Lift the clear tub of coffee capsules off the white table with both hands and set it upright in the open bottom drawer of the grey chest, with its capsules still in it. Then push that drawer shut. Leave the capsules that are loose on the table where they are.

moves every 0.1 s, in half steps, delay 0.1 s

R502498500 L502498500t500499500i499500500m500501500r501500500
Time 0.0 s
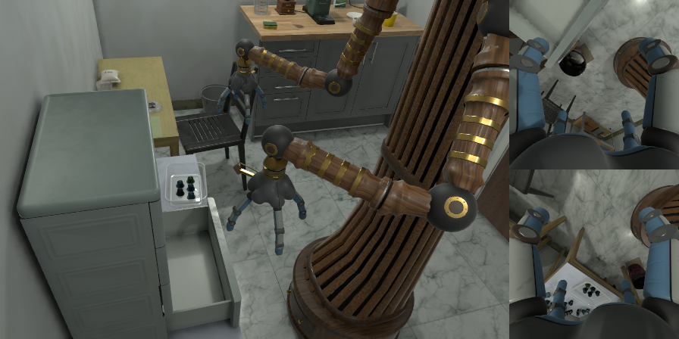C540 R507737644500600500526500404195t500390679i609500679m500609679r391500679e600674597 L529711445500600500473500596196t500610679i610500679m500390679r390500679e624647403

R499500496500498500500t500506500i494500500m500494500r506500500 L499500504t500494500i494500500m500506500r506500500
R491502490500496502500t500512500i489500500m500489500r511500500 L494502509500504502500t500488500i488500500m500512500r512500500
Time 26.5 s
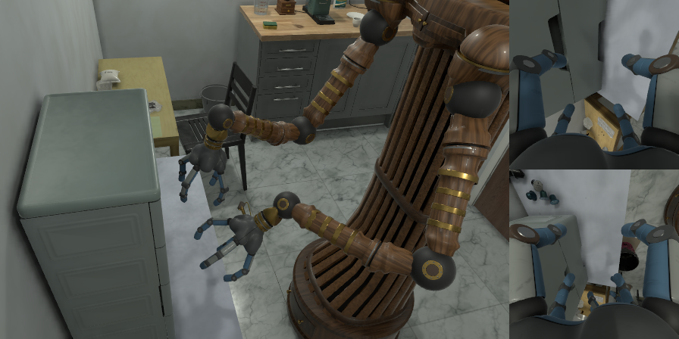C540 R473733498476596487582513444138t500421679i579500679m500579679r421500679e566710564 L492748441426564480525554580139t500579679i579500679m500421679r421500679e632698399

L511494506
hold
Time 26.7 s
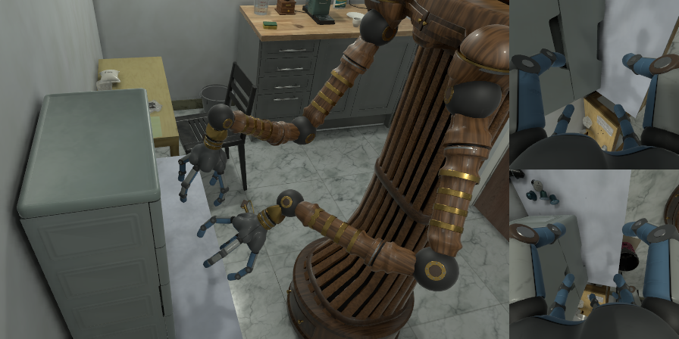C540 R473733498476596487582513444139t500421679i579500679m500580679r421500679e566710564 L493748441426564480525554580140t500579679i580500679m500420679r421500679e633698399

L504498503
hold
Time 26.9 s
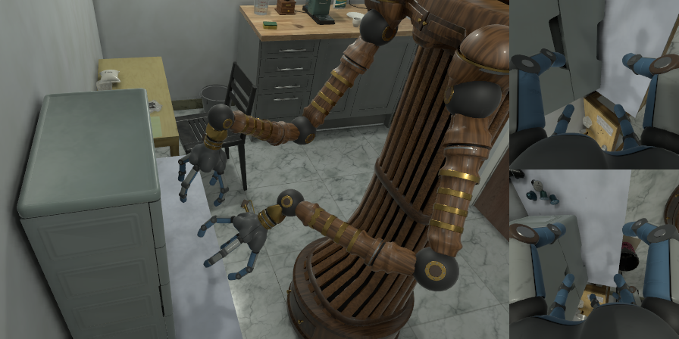C540 R473733498476596487582513444139t500421679i579500679m500580679r421500679e566710564 L493748441426564479525554580140t500579679i580500679m500420679r421500679e633698399

hold
hold
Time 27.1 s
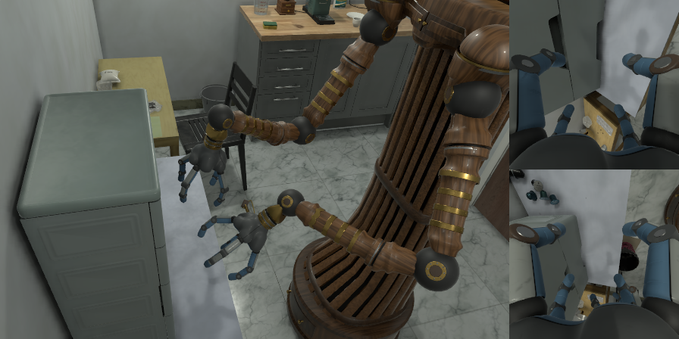C540 R473733498476596487582513444139t500421679i579500679m500580679r421500679e566710564 L494748441426564479525554580140t500579679i580500679m500420679r421500679e633698399

hold
hold
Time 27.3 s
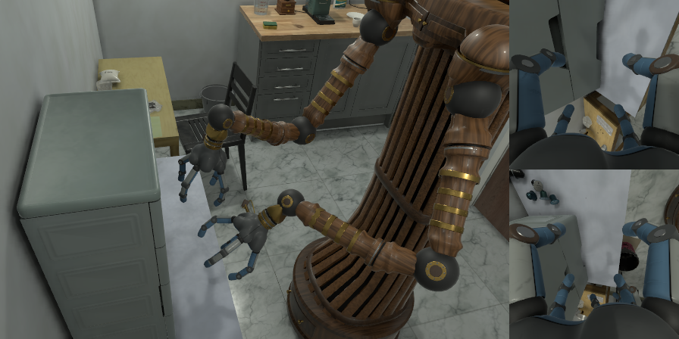C540 R473733498476596487582513444139t500421679i579500679m500580679r421500679e566710564 L494748441426564479525554580140t500579679i580500679m500420679r421500679e633698399

hold
hold
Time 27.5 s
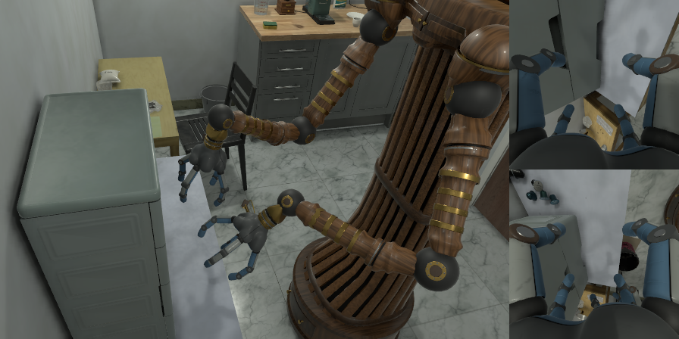C540 R473733498476596487582513444139t500421679i579500679m500580679r421500679e566710564 L494748441426564479525554580140t500579679i580500679m500420679r421500679e633698399

done
